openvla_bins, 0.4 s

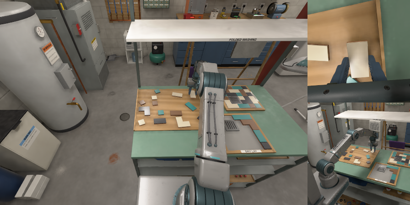R 291 -71 983, 0 69 73, 100 6 -6, 38. Base. Camera 717, 0 -69 -72

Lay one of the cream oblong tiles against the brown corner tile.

177 160 90 127 127 124 0 128 128 128
